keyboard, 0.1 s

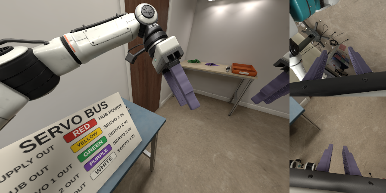R 410 188 279, 0 96 29, 100 0 0, 28. L 124 165 228, 48 76 -44, 0 50 87, 61. Base. Head 0 32. Camera 1353, 0 53 85, 100 0 0

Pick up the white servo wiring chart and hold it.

B 7 0 3.5
